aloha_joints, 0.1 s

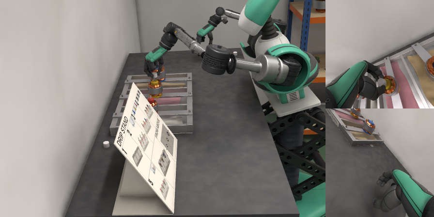R joints 120 129 -89 112 106 -74 -35, 319 -547 85, 2 -2 -100, 95 30 1, 42, tips 15 18 124, 23 76 126, 6 76 125, -10 40 66, -21 39 60. L joints 122 14 -91 83 71 -88 80, 603 -32 159, -1 -2 -100, -98 -18 1, 16, tips 16 -31 124, 23 -62 125, 6 -62 125, -10 -43 56, -22 -42 51. Torso joints 147. Base. Camera 539 1632 845, 2 -89 -46, -100 1 -7
[2.133, 0.246, -1.593, 1.456, 1.238, -1.529, 1.395, 0.16, 0.016, -0.031, 0.124, 0.023, -0.062, 0.125, 0.006, -0.062, 0.125, -0.010, -0.043, 0.056, -0.022, -0.042, 0.051, 2.101, 2.251, -1.547, 1.961, 1.853, -1.298, -0.610, 0.44, 0.015, 0.018, 0.124, 0.023, 0.076, 0.126, 0.006, 0.076, 0.125, -0.010, 0.040, 0.066, -0.021, 0.039, 0.060, 0.147, 0.000, 0.000, 0.000]

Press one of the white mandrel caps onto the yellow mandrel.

[2.127, 0.246, -1.590, 1.442, 1.245, -1.526, 1.382, 0.01, 0.017, -0.050, 0.118, 0.021, -0.051, 0.122, 0.006, -0.053, 0.122, -0.011, -0.043, 0.056, -0.022, -0.042, 0.051, 2.101, 2.250, -1.547, 1.961, 1.853, -1.298, -0.610, 0.44, 0.015, 0.019, 0.124, 0.023, 0.076, 0.126, 0.006, 0.076, 0.125, -0.010, 0.040, 0.066, -0.021, 0.039, 0.060, 0.147, 0.000, 0.000, 0.000]
